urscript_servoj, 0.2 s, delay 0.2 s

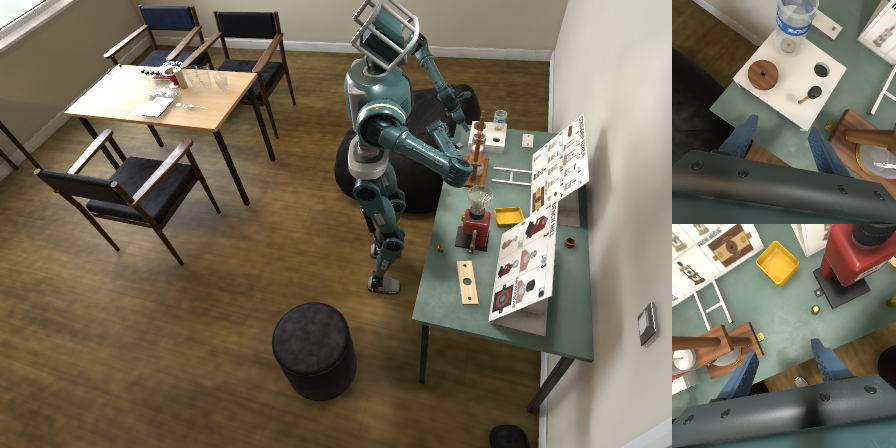R joints 73 31 -105 133 41 -96 -49, 339 -105 949, 41 -11 -90, -42 -90 -8, 73. L joints 61 65 -103 117 24 -57 -90, 420 301 863, 49 9 -86, 20 -98 1, 70. Torso joints 491. Base. Camera 149 -1460 2224, -17 63 -76, 99 11 -13
servoj([1.2743, 0.5460, -1.8250, 2.3152, 0.7227, -1.6770, -0.8550]) # right
rq_move(85) # right
servoj([1.0638, 1.1396, -1.7941, 2.0447, 0.4167, -1.0033, -1.5650]) # left
rq_move(92) # left
set_torso([0.491])
set_base([0.000, 0.000, 0.0000])

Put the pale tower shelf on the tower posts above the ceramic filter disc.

servoj([1.2049, 0.8738, -1.8503, 2.4067, 0.6740, -1.5948, -0.7559]) # right
rq_move(75) # right
servoj([1.0638, 1.1391, -1.7941, 2.0454, 0.4163, -1.0053, -1.5645]) # left
